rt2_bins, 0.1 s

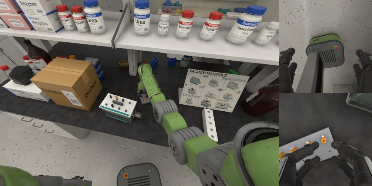R 639 -123 980, -1 0 -100, 17 99 0, 25, tips 19 -21 147, 18 20 147, -18 20 147, -18 -20 147. L 98 436 694, -7 -28 -96, 97 -26 0, 126, tips 18 74 147, 18 -74 147, -18 -74 147, -18 74 147. Base. Head -8 51. Camera 109 -10 1684, 61 -9 -78, -14 -99 0

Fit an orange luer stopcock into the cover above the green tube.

0 128 128 127 128 128 128 205 128 128 128 128 128 128 128 128 128 128 128 128 128 128 128 128 128 128 0 128 128 128 128 128 128 128 128 128 128 128 128 128 128 128 128 128
